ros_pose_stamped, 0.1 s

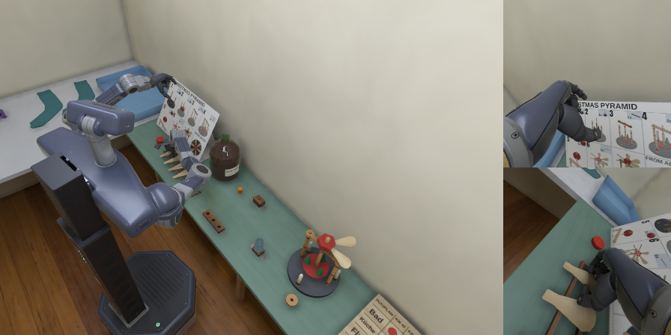R 475 291 5, 0 1 -100, 26 97 1, 14, tips 17 25 106, 18 66 108, 7 44 71, -10 40 63, -21 39 57. L 580 347 341, 52 -24 -82, -82 -40 -41, 48, tips 15 -4 125, 15 -90 126, 6 -44 74, -10 -40 66, -21 -39 59. Base. Camera -268 -823 1304, 55 41 -73, 65 -76 6
right_pose: {position: {x: 0.4755, y: 0.2914, z: 0.0050}, orientation: {x: 0.130, y: 0.992, z: 0.005, w: 0.001}}
right_gripper: {position: 0.0144}
right_thumb: {thumb_x: 0.0172, thumb_y: 0.0253, thumb_z: 0.1065}
right_index: {index_x: 0.0176, index_y: 0.0657, index_z: 0.1080}
right_middle: {middle_x: 0.0066, middle_y: 0.0437, middle_z: 0.0714}
right_ring: {ring_x: -0.0097, ring_y: 0.0398, ring_z: 0.0634}
right_little: {little_x: -0.0213, little_y: 0.0393, little_z: 0.0569}
left_pose: {position: {x: 0.5801, y: 0.3467, z: 0.3413}, orientation: {x: -0.781, y: 0.546, z: -0.298, w: 0.054}}
left_gripper: {position: 0.0481}
left_thumb: {thumb_x: 0.0151, thumb_y: -0.0038, thumb_z: 0.1247}
left_index: {index_x: 0.0149, index_y: -0.0899, index_z: 0.1256}
left_middle: {middle_x: 0.0065, middle_y: -0.0439, middle_z: 0.0738}
left_ring: {ring_x: -0.0100, ring_y: -0.0405, ring_z: 0.0660}
left_little: {little_x: -0.0211, little_y: -0.0391, little_z: 0.0594}
base: {forward: 0.0000, left: 0.0000, turn_left: 0.000}

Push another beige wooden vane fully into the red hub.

right_pose: {position: {x: 0.4757, y: 0.2920, z: 0.0080}, orientation: {x: 0.130, y: 0.992, z: 0.005, w: 0.001}}
right_gripper: {position: 0.0000}
right_thumb: {thumb_x: 0.0173, thumb_y: 0.0276, thumb_z: 0.1055}
right_index: {index_x: 0.0183, index_y: 0.0610, index_z: 0.1061}
right_middle: {middle_x: 0.0066, middle_y: 0.0437, middle_z: 0.0684}
right_ring: {ring_x: -0.0097, ring_y: 0.0401, ring_z: 0.0612}
right_little: {little_x: -0.0203, little_y: 0.0403, little_z: 0.0550}
left_pose: {position: {x: 0.5802, y: 0.3468, z: 0.3412}, orientation: {x: -0.781, y: 0.546, z: -0.297, w: 0.054}}
left_gripper: {position: 0.0483}
left_thumb: {thumb_x: 0.0152, thumb_y: -0.0039, thumb_z: 0.1247}
left_index: {index_x: 0.0149, index_y: -0.0901, index_z: 0.1256}
left_middle: {middle_x: 0.0065, middle_y: -0.0440, middle_z: 0.0734}
left_ring: {ring_x: -0.0101, ring_y: -0.0405, ring_z: 0.0656}
left_little: {little_x: -0.0212, little_y: -0.0391, little_z: 0.0590}
base: {forward: -0.0001, left: -0.0002, turn_left: 0.000}
